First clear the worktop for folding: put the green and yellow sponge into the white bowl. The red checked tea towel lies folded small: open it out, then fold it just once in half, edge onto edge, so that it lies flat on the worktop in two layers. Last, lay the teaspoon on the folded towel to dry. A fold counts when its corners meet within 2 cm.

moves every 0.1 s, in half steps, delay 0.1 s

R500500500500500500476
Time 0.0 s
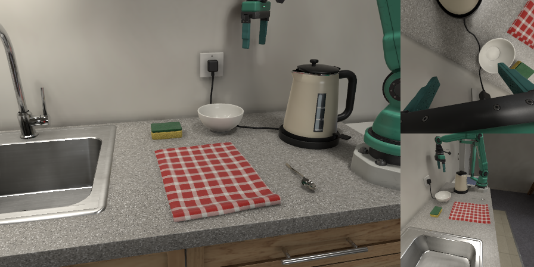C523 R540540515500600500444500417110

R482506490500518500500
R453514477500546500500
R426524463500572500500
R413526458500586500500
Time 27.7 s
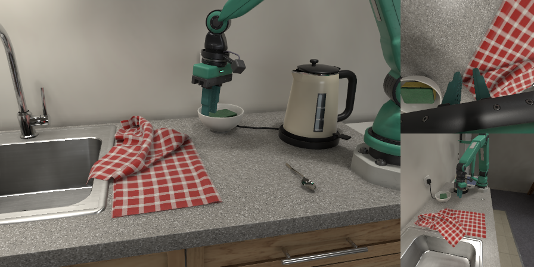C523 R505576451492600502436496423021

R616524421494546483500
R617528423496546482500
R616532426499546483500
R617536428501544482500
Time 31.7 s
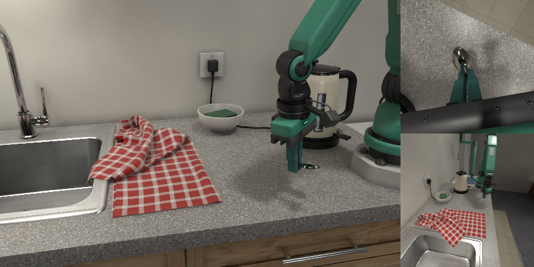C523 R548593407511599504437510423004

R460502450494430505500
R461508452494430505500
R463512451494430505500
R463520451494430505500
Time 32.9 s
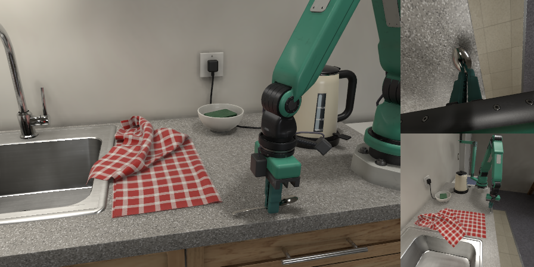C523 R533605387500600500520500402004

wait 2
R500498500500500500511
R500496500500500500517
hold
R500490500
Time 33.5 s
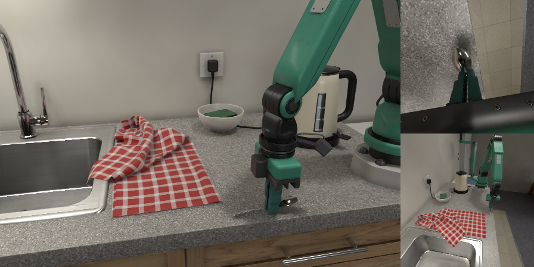C523 R533605387500600500520500402017

R497472499
R491448500500504500518
R462436498500518500500
R429434497500536500500
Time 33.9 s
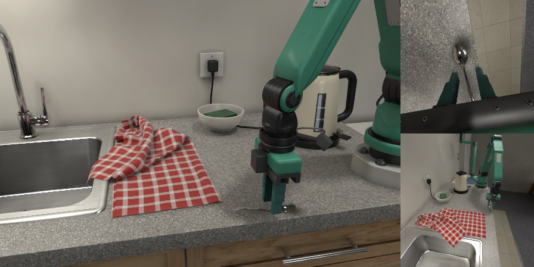C523 R532599387500600500519500402039

R402446496500556500500
R387458498500570500500
R381474499500580500500
R377484500500584500500
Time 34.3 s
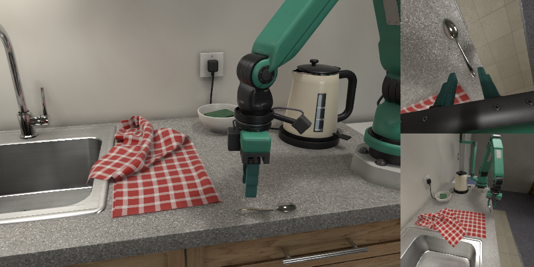C523 R516590387500600500487500401039

R378496502500584500500
R376502503500584500500
R377508505500584500500
R377510505500584500500
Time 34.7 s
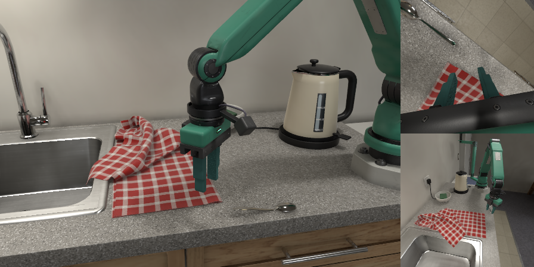C523 R498589387500600500446500416039

R378514507501584502500
R378516507499582503500
R385516508499570503500
R392516505499558503500
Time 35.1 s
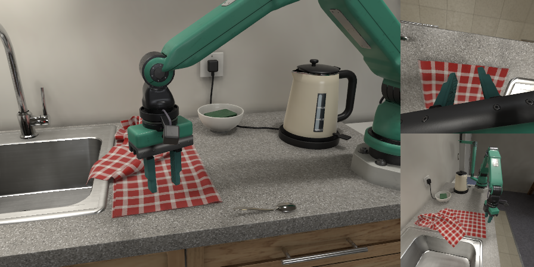C523 R475591388501600500410501457039

R410514505501544502500
R442508502
R474502501500512500500
R493500499
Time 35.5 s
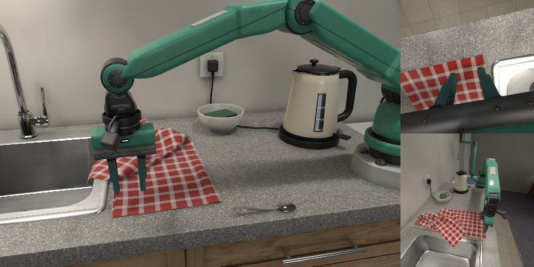C523 R461594389501600500402501479039

hold
hold
R501522502499504503500
R499544503501506502500
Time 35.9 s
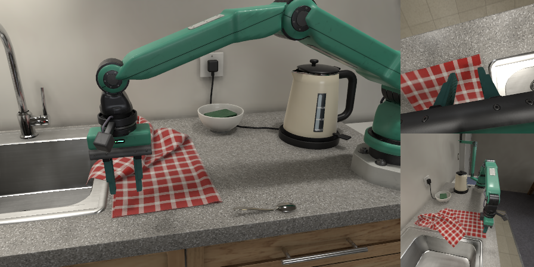C523 R460594389501600500402501480039

R500558504500506500500
R499554503500504500500
R500542500
R500530500
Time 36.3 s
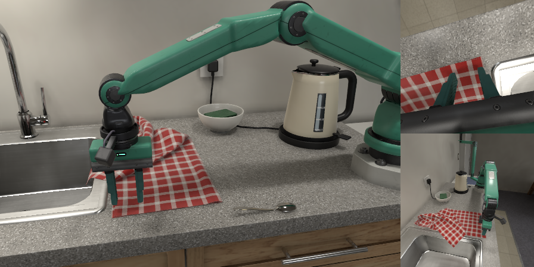C523 R460601389500600500401500483039

hold
R500508500500498500489
R500502500500496500500
R500502500500494500490
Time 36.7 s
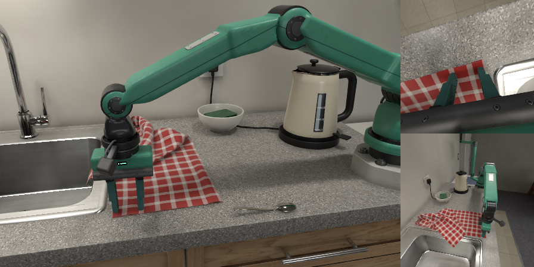C523 R460605389500600500401500484039

R500502500500494500490
R500502500500492500490
R500502500500492500490
R500504500500490500490
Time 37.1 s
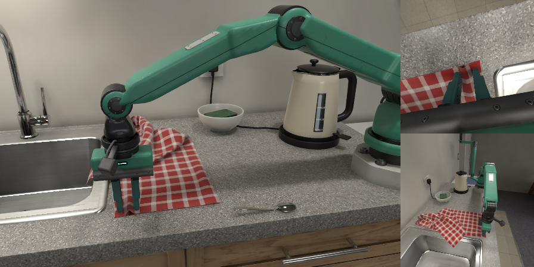C523 R460605389500600500402500480019

R500504500500490500490
R500504500500492500490
R500504500500494500495
hold
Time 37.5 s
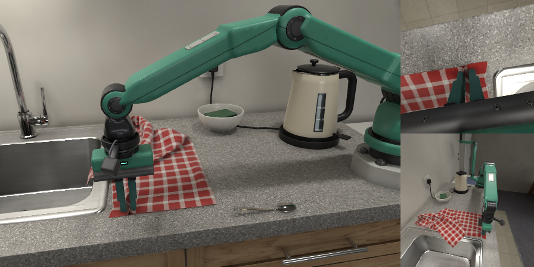C523 R460605389500600500403500475009

hold
hold
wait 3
R507488501
R514474502
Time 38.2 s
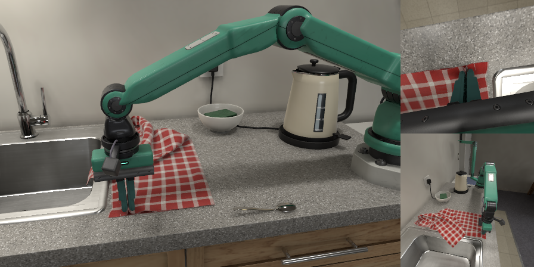C523 R460605389500600500404500474002

R521460504
R521458504
R515470504
R507484501
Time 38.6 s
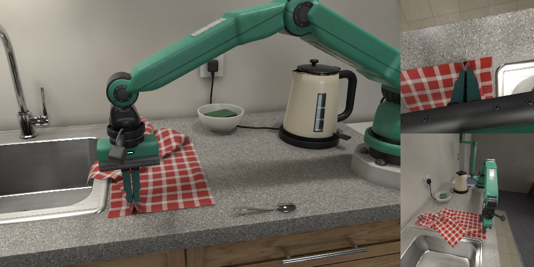C523 R464599390500600500404500474002

hold
hold
R500500500
R505496502
R535468509501500497500
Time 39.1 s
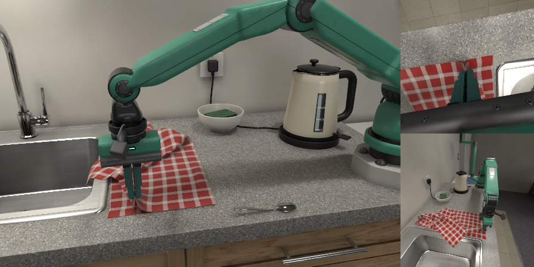C523 R464598390500600500404500474002

R566436516
R590410521501500497500
R600404523501500497500
R603402524500500496500
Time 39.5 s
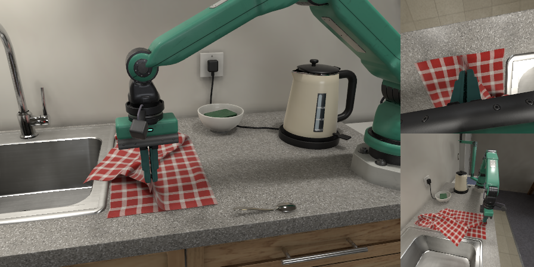C523 R475588392501600500404501474002

R606402525
R606402525502500495500
R607406524
R612418524502500495500
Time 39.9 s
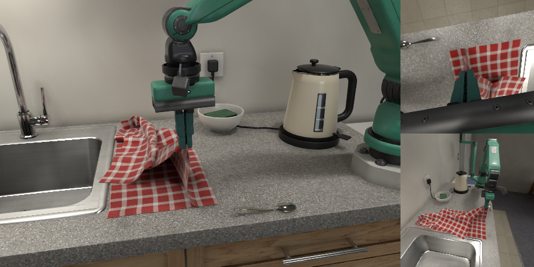C523 R492571397502600501404502474002

R617438526502500495500
R620486527502500495500
R617534526502500495500
R611574527502500495500
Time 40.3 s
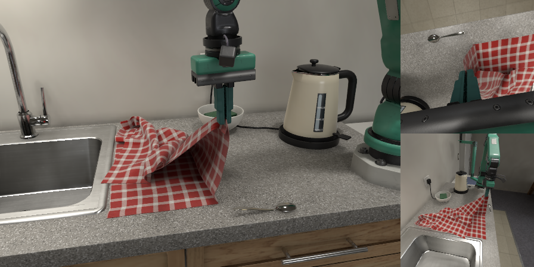C523 R514564402505600501404505474002

R606592525502500495500
R601598525
R600600523500500496500
R598600524
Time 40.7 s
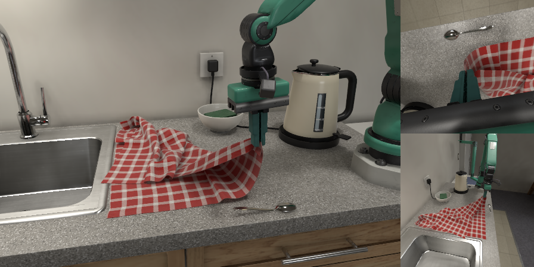C523 R532580406507600502404507474002

R598598522500500496500
R588588520
R578576517501500497500
R564564515501500497500
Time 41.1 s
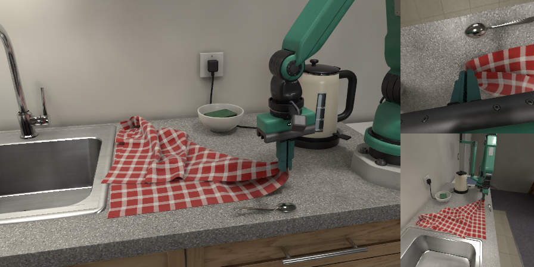C523 R547596409509600502404509474002

R552552514
R535534509
hold
hold
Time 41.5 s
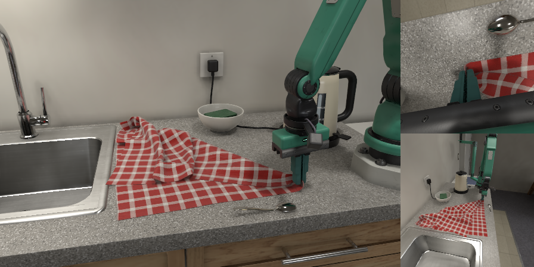C523 R554603411510600503404510474002

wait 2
R500498500500500500533
R503496501
R510494502
R517488503
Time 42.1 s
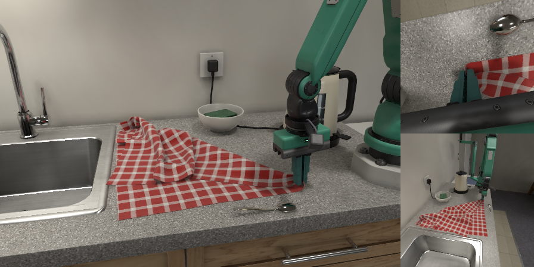C523 R554603411510600503404510474013

R521462504
R516434506499500498504
R488416512
R454416519500502496500
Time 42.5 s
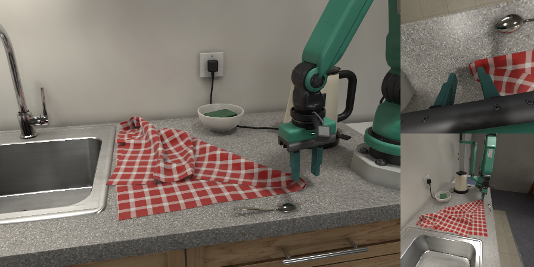C523 R557597412510600503404510474039

R417426526497502499500
R394440528497504503500
R378456526497504508500
R370472523497504508500
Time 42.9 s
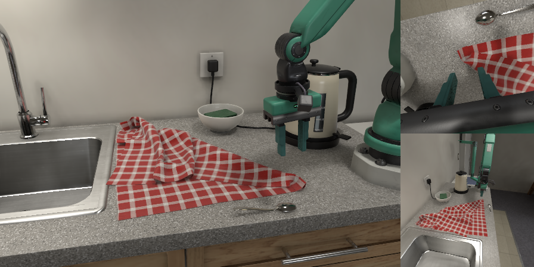C523 R544583416510600502404510475039

R367486521499504507500
R365498517499504507500
R366508514499504507500
R364516511499504507500
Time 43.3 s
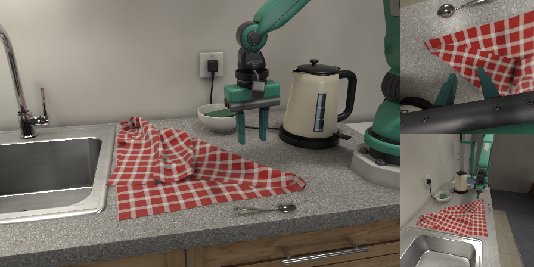C523 R524581420506600501403506477039

R366522510499504507500
R365526508
R367528507499502507500
R374528507499502507500
